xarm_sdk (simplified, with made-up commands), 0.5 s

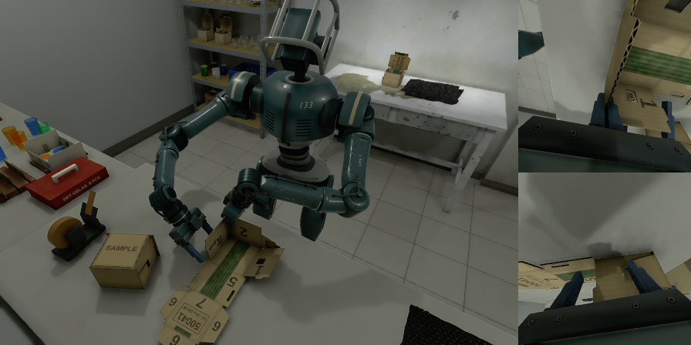R 558 -77 39, -3 63 -78, -100 -7 -2, 79. L 461 -47 77, -2 -34 -94, 100 -5 0, 3. Base. Camera 1003 312 782, -71 -34 -62, -43 90 0
right.set_servo_cartesian([558.1, -76.8, 39.5, -178.2, 38.7, -84.8])
right.set_gripper_position(609)
left.set_servo_cartesian([461.5, -47.3, 77.2, 179.8, 20.1, 86.9])
left.set_gripper_position(20)
base.move(0.0, 0.0, 0.0)

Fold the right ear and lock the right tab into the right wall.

right.set_servo_cartesian([568.4, -111.1, 46.2, -180.1, 35.2, -94.1])
right.set_gripper_position(627)
left.set_servo_cartesian([465.0, -55.8, 73.0, 180.2, 22.3, 85.5])
left.set_gripper_position(0)
base.move(0.0, -0.1, 0.0)
